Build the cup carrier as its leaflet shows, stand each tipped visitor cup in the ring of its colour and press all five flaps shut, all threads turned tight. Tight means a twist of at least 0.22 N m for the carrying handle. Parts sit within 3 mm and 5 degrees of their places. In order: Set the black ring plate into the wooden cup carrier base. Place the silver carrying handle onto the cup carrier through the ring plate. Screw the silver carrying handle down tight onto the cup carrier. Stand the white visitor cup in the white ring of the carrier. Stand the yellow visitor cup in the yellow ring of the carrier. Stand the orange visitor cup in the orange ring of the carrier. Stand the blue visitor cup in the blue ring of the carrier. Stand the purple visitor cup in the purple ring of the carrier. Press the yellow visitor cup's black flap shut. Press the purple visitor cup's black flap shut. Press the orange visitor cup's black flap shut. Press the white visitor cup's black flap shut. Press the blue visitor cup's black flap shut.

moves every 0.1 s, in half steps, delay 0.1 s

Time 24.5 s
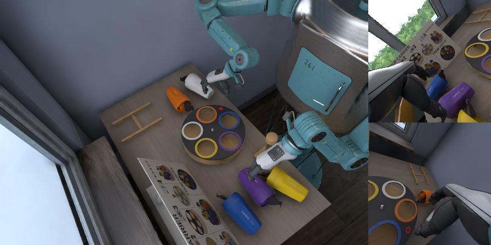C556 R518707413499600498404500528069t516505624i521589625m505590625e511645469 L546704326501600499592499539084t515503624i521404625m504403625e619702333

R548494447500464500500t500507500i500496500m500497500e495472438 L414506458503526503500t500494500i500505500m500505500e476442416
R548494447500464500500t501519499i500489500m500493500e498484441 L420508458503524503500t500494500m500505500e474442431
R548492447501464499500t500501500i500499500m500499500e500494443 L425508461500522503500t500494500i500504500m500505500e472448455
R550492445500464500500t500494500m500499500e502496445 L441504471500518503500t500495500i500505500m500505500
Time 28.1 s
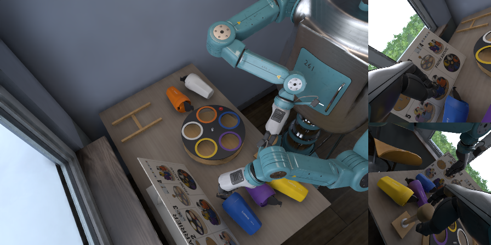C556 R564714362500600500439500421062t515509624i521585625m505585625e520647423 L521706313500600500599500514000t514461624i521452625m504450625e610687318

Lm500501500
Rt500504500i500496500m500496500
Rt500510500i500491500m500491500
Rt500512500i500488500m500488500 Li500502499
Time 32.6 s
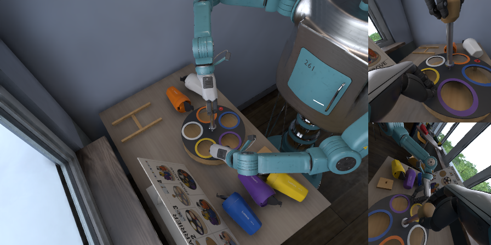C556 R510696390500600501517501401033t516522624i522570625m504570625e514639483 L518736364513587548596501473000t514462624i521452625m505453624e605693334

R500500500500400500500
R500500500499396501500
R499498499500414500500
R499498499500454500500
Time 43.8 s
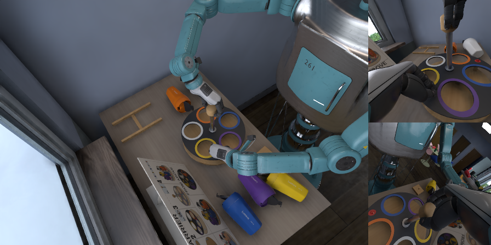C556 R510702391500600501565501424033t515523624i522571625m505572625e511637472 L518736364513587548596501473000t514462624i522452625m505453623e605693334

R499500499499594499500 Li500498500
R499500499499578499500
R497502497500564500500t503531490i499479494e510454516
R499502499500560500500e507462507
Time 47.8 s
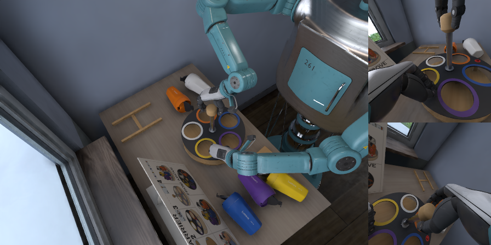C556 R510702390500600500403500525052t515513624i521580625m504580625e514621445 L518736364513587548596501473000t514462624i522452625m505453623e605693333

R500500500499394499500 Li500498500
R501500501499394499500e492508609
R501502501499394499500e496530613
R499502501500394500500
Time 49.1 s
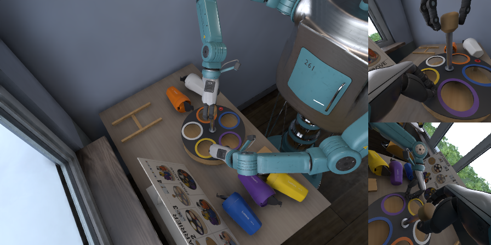C556 R510702390500600500470500405049t515515624i521578625m504579625e515621478 L518736364513587548596501473000t514462624i521452625m505453623e605693333

Rt500504500i500498500m500499500
Rt501514497i499493498m500498498
Rt502527492i499485496m500494497
R500502500501508499500t503533489i499479494m500490497
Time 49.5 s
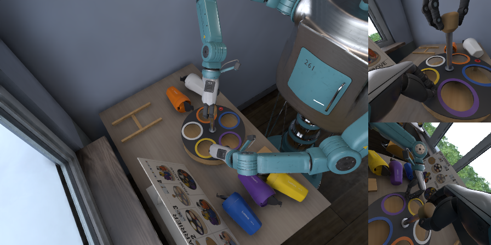C556 R510702390500600500470500405035t515522624i521572625m504572624e515621478 L518736364513587548596501473000t514462624i521452625m505453623e605693333

R500502497501542499500e491544506
R497502497500578500500t503533488i499477493m501489497
R496502499499600501500t504533488
R497502497500606500500
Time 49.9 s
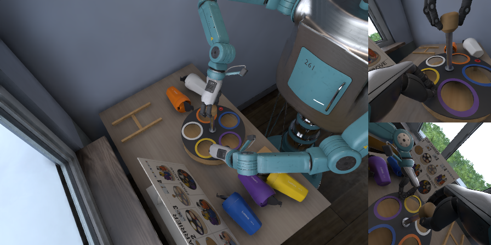C556 R510702390501600500429500429033t515523624i522571625m504571624e513628475 L518736364513587548596501473000t514462624i521452625m505453623e605693333

R496500499500608500500
R496502499501608501500e492506395
R496502499501608501500e501500393
R496500499501608501500e506504401
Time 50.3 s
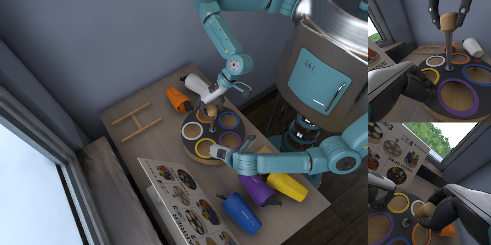C556 R510702390501600499400501500033t514523624i522571625m504571624e511630455 L518736364513587548596501473000t514462624i521452625m505453624e605693333

R494502500501608501500
R497502500503606500500e516500419
R499502501501606499500e522478425
R499502501501602499500t506534488i498479494e524464434
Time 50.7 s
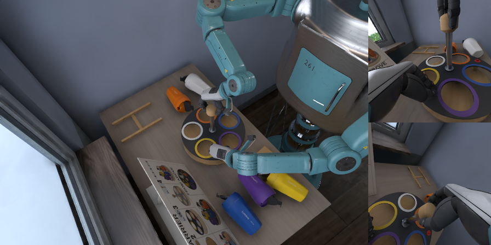C556 R510702390500600499429501571033t514523624i522570625m504571624e514630438 L518736364513587548596501473000t514462624i521452625m505453623e605693333

R499500501500568500500e517476458
R497500500501526501500
R499500501500504500500
hold
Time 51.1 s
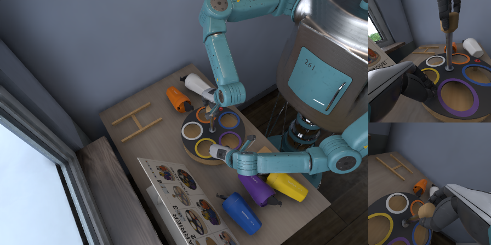C556 R510702390500600500454500589033t515523624i522571625m504571624e517627433 L518736364513587548596501473000t514462624i521452625m505453623e605692333

Rt504527492i499483495m500492498
Rt501510498i499493499m500497500
Rt500499500i500501500m500501500
Rt500499500i500501500m500501500
Rt500499500i500502500m500502500
R499502499t500499500i500502500m500503500
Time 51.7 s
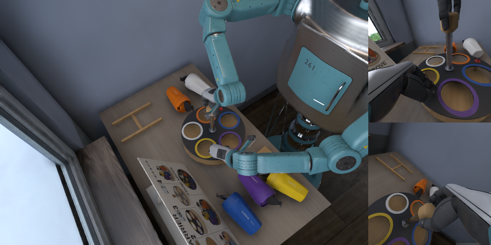C556 R509702390500600500454500589038t515519624i522573625m504572625e516627433 L518736364513587548596501473000t514462624i521452625m505453623e605692333

Rt500495500i500505500m500505500
Rt500491499i500507500m500508500
Rt500494500m500505500 Li501498500
Rt500498500
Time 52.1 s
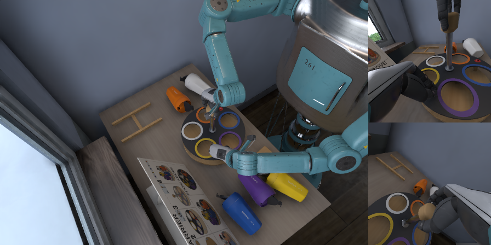C556 R509702390500600500454500589052t515512624i522579625m504580625e516627433 L518736364513587548596501473000t514462624i522452625m505453623e605692333

R500500500500496500500
R500500500500462500500 Li500497500
R499500499500420500500i499500500e496470530
R499500499500398500500
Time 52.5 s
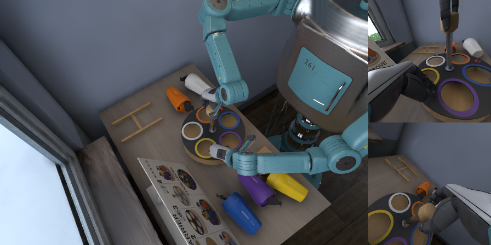C556 R509702390500600500430500572052t515513624i521580625m504580625e516624436 L518736364513587548596501473000t514462624i522452625m505453623e605693333

R501500499500394500500 Li500498500
R501500499500394500500e490474569
R501500499500394500500
R503500500499394499500e488506599
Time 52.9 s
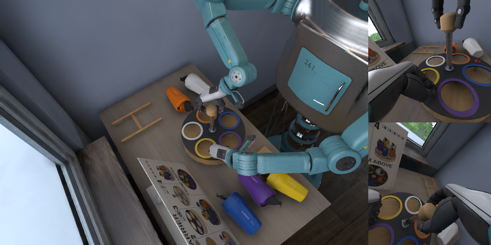C556 R510702390500600500400500501052t515513624i521580625m504580625e514619450 L518736364513587548596501473000t514462624i521452625m505453623e605693333

R501500501499394499500e488528619
R500500503499396499500e496534616
R499500501499400499500e505532602
R497500500497406500500
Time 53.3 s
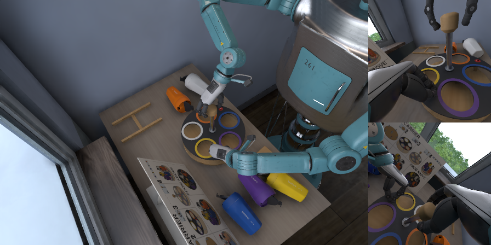C556 R510702390501600501427501431052t515513624i521580625m504580625e513624473 L518736364513587548596501473000t514462624i521452625m505453623e605693333

R499502501499414499500
R497500500499428499500
R496498499497460500500
hold
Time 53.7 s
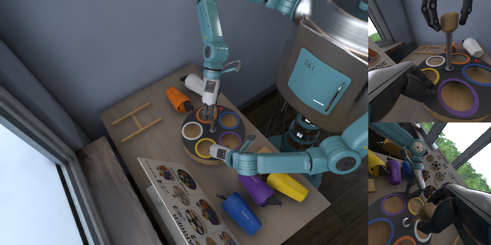C556 R510702390500600500469500405052t515513624i521580625m504580625e515623479 L518736364513587548596501473000t514462624i521452625m505453623e605693333

R497500500500498500500
Rt501504500i500496500m500497500
Rt501510500i500491500m500491500 Li501498500
Rt500512500i500488500m500489500
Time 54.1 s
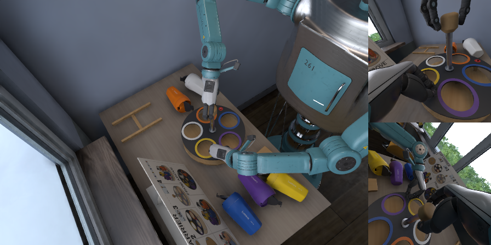C556 R510702390500600500470500404044t515517624i521576625m504576625e515623479 L518736364513587548596501473000t514462624i521452625m505453623e605693333

Rt500504499i500497499m500499500
Rt501514497i500491498m500498499
R500502500t502527492i500483496m501494498
R501502499500512500500t503533489i499479494m501490497
R501502499501546499500i499479494e491546503
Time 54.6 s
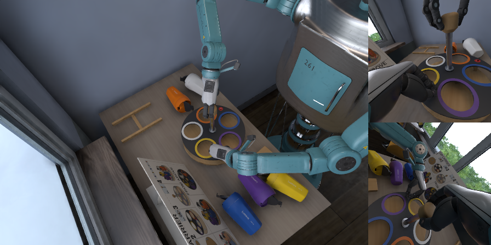C556 R510702390500600500467500406034t514523624i521571625m504571624e515624479 L518736364513587548596501473000t514462624i522452625m505453623e605693333

R499502499501578499500t504533488i499477493m500489497 Le501502504
R497502497500596500500
R497502497501604501500t505533488
R497502497500608500500 Li500498500
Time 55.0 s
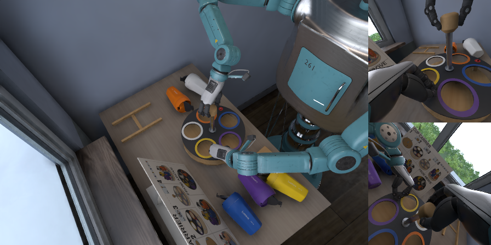C556 R510702390501600500417501444033t514523624i522571625m504571624e512631472 L518736364513587548596501473000t514462624i522452625m505453623e605693334

R496502499500608500500e492508398
R496502499501608501500e499496394
R496502499501608501500
R497502500503608500500e510510411
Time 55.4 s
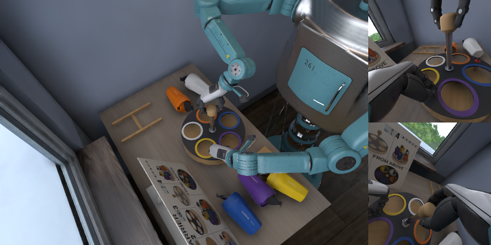C556 R510702390500600499402501519033t514523624i522570625m504570624e511633451 L518736364513587548596501473000t514462624i522452625m505453624e605693334

R497502500501608499500t506533489i499479494m500491497e518488415
R497502500503608500500e525462417
R497502500503604500500t505532489i499480494e526462429
R497500500501568501500
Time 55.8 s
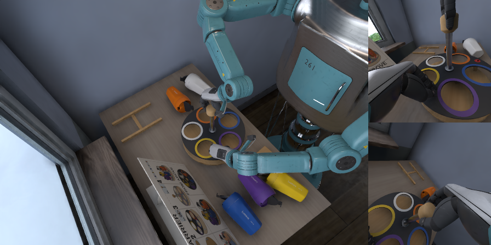C556 R510702390500600500443500582033t515523624i522571625m503570624e516628435 L518736364513587548596501473000t514462624i522452625m505453624e605693334

R497500500500528500500t505530490
Ri498481494
Re501494496
Rm501492497
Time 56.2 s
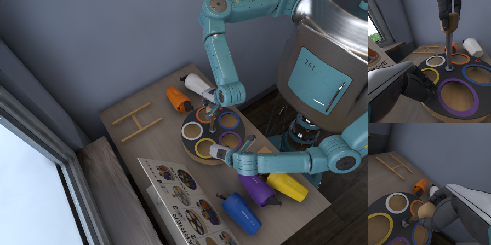C556 R510702390500600500454500589033t515522624i521571625m503570624e516627433 L518736364513587548596501473000t514462624i522452625m505453623e605693334

hold
Rt504524493i500484496m501494498
Rt501510498i500494499m500497499
Rt500499500i500501500m499500500
Rt500499500m500501500
Rt500499500i500502500m500502500
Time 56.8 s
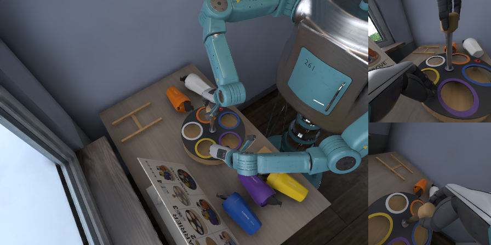C556 R510702390500600500454500589036t515520624i521572625m503571625e516627433 L518736364513587548596501473000t514462624i522452625m505453623e605693334

Rt500499500i500502500m500503500
Rt500495500i500505500m500505500
Rt500491500i500507500m500508501 Li500498500
R500502500t500493500i500505500m501506501
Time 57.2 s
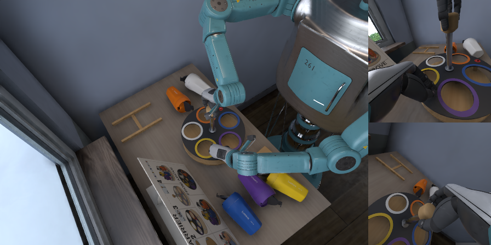C556 R509702390500600500454500589047t515515624i521577625m503577625e516627433 L518736364513587548596501473000t514462624i522452625m505453623e605693334

Rt500497500
R500502500500494500500t500501500
R499500499500460500500
R499500499500420500500
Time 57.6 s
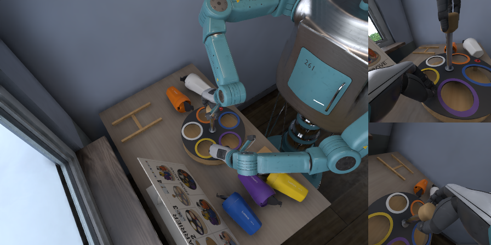C556 R509702390500600500444500583052t515513624i521580625m504580626e516626434 L518736364513587548596501473000t514462624i521452625m505453623e605693334

R500500500500400500500e491472545
R501500499500394500500
R501500499500394500500e490474569
R500500500499394499500
